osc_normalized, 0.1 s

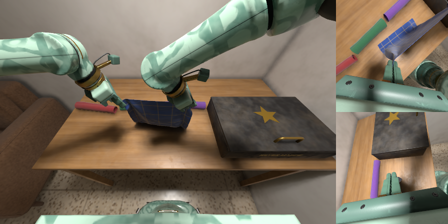R 465 -95 227, 26 -56 -78, -96 -20 -17, 2. L 463 175 226, 19 -27 -94, -84 -54 -1, 2. Base. Head 0 50. Camera 167 0 530, 64 0 -77, 0 -100 0

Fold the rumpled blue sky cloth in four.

[-0.031, 0.012, -0.025, 0.000, 0.000, 0.000, 1.00, -0.034, 0.012, -0.025, 0.000, 0.000, 0.000, 0.98, 0.000, 0.000, 0.000, 0.000, 0.000]
